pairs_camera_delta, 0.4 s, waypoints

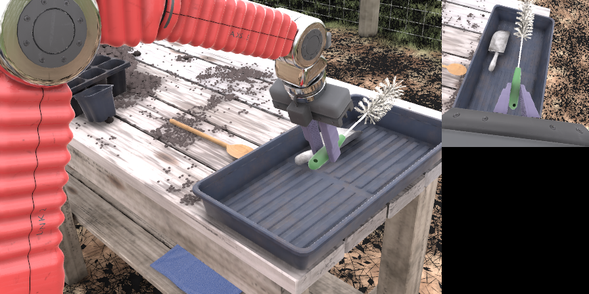R 193 7 980, 32 61 72, 76 29 -59, 23. Camera 1543, -7 -86 -51

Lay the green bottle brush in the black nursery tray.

position x=+15 y=+71 z=-5 rotation rx=+0.2 ry=+5.2 rz=+2.8 grip=-23
